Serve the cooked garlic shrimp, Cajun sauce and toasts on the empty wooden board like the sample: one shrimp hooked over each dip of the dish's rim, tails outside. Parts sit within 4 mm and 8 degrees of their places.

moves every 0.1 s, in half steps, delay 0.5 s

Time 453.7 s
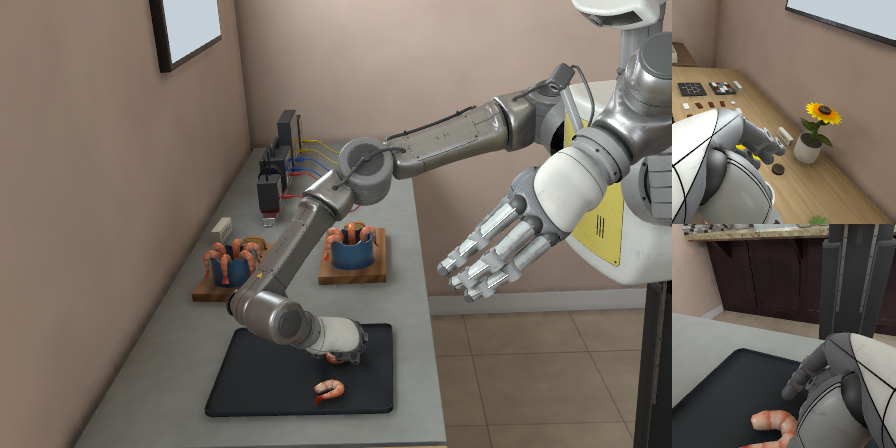C520 R490682559494579560600501508038t512513634i516588635m507547580r489543571e508600582 L531576431430565530537497593103t509510633i525388635m506387635r489387631e655552406

hold
Ri500495500
Ri500495500
Ri500495500
Rt501503500i500495500
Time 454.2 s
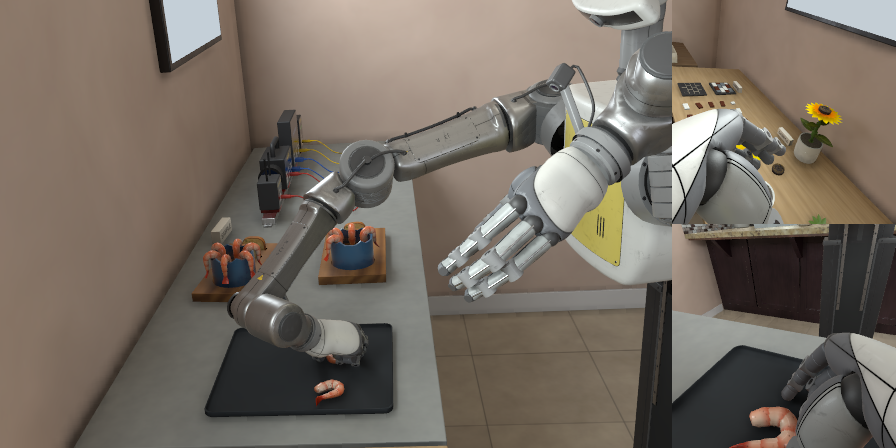C520 R490683559494580560600501508038t512513634i516587635m507547580r489543571e509601581 L531576431430565530537497593103t509510633i525388635m506387635r489387631e655552406

Rt501504500i500495500
Ri500495500
Rt501504500i500495500
Rt501504500i500495500
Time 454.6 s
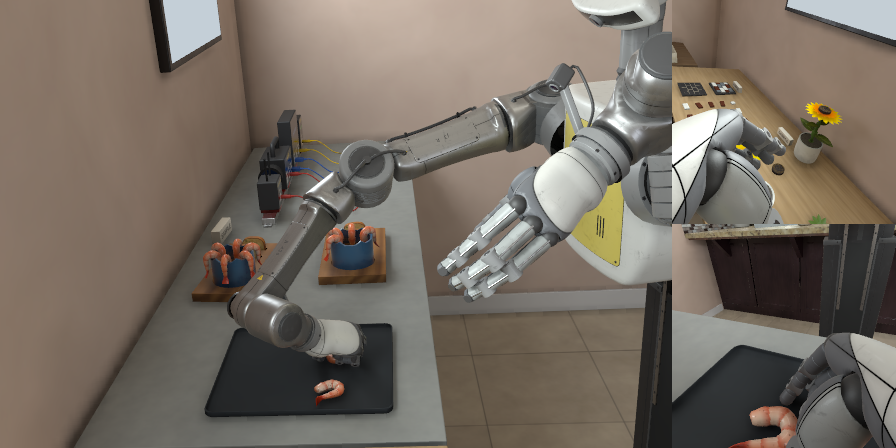C520 R490683559494580560600502508033t513515634i516581636m507547580r489543571e509601581 L531576431430565530537497593103t509510633i525388635m506387635r489387631e655552406

Rt501505500i500494500
Rt500503500i500496499m500500499
Rt500505499i500495498m500500497r500500497
Rt501508499i501493498m500500496
